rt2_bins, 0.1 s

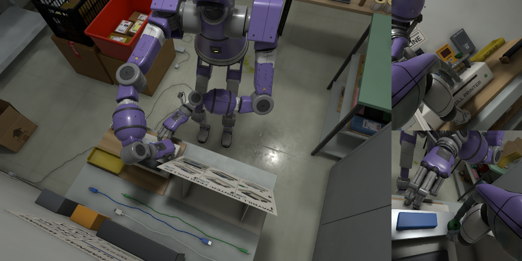R 550 -110 109, 0 1 -100, -74 68 1, 11, tips 16 28 124, 15 64 125, 7 45 63, -10 43 56. L 446 -152 52, 45 -26 -85, -73 44 -52, 60, tips 15 -9 124, 24 -85 126, 6 -84 125, -10 -40 66. Base. Camera 887 152 1086, -43 -15 -89, -22 97 -6

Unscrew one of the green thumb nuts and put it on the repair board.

0 128 128 128 128 128 128 255 128 128 128 128 128 128 128 128 128 128 128 128 128 128 128 128 128 128 134 128 128 128 128 128 128 128 128 128 128 128 128 128 128 128
